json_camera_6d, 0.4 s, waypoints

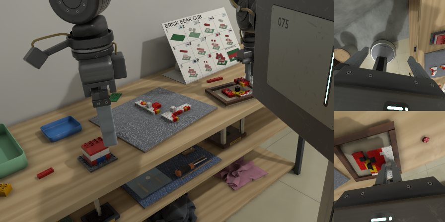R 348 -143 1317, 8 88 47, 91 -26 32, 15. L -103 16 546, 9 88 47, -24 -44 87, 110. Base. Camera 594, -8 -88 -47
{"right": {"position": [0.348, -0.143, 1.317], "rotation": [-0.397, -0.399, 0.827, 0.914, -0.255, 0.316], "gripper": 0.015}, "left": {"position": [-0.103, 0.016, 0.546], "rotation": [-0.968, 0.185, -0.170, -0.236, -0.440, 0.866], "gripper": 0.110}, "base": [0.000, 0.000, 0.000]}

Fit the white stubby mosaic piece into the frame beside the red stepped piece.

{"right": {"position": [0.349, -0.133, 1.322], "rotation": [-0.404, -0.397, 0.824, 0.911, -0.258, 0.322], "gripper": 0.000}, "left": {"position": [-0.103, 0.016, 0.546], "rotation": [-0.968, 0.185, -0.170, -0.237, -0.440, 0.866], "gripper": 0.110}, "base": [0.000, 0.000, 0.000]}
